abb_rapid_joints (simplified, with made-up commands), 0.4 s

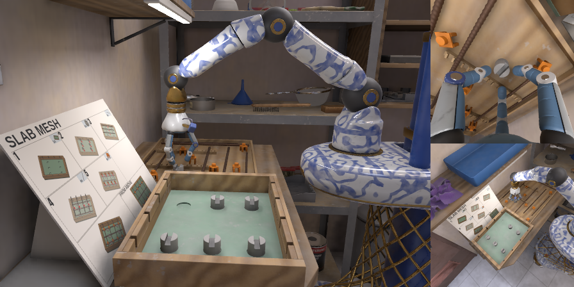R joints -10 48 -12 77 11 56 -14, 622 23 61, 0 0 -100, 98 17 0, 45, tips 0 -31 146, 26 15 147, -27 15 147. Torso joints 527. Base. Camera 448 1049 390, 5 -96 -26, -100 -5 1
MoveAbsJ [-9.9,48.5,-12.1,76.6,10.7,55.8,-14.3], v10, fine, tool0;
g_MoveTo 44.6;
Set_thumb [0.0,-30.7,146.3];
Set_index [25.8,14.8,146.6];
Set_middle [-26.6,15.1,146.5];
Set_torso [527.0];
Set_base [0.0,0.0,0.0];

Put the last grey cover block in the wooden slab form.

MoveAbsJ [-9.8,49.0,-12.0,77.2,10.9,54.7,-14.2], v10, fine, tool0;
g_MoveTo 45.2;
Set_thumb [0.0,-30.8,146.2];
Set_index [26.6,15.2,146.6];
Set_middle [-27.1,15.2,146.2];
